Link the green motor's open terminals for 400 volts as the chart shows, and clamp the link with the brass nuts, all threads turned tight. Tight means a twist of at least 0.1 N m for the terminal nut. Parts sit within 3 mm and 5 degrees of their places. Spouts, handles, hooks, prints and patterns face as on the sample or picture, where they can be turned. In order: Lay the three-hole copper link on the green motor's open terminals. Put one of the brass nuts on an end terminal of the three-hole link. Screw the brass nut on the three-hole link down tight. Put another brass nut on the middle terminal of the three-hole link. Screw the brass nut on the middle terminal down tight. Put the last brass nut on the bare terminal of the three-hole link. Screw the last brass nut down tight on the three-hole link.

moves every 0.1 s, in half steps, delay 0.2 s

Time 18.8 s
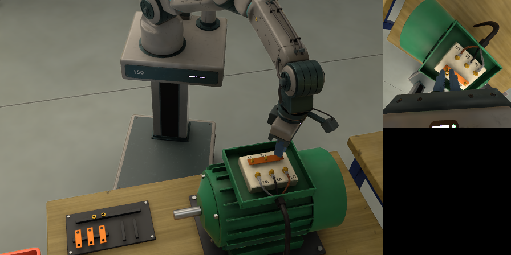C547 R555711422500600500449500414010e526654504

R498512500
R498512500
R498516500
R500500500500500500500
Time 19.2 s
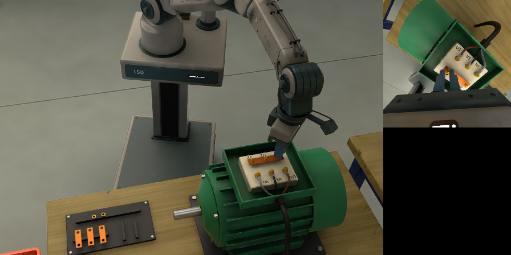C547 R555712422500600500449500414010e526654504

R500500500
hold
hold
hold
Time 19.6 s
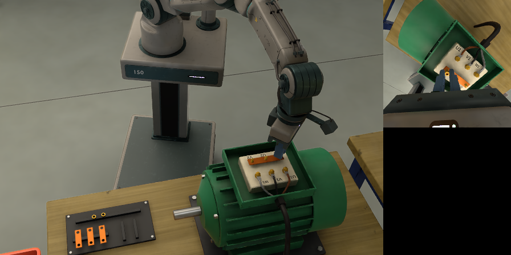C547 R555713422500600499449500414010e526653505

hold
R500498500505500505500
R500496500508500511500
R502500498509500514500
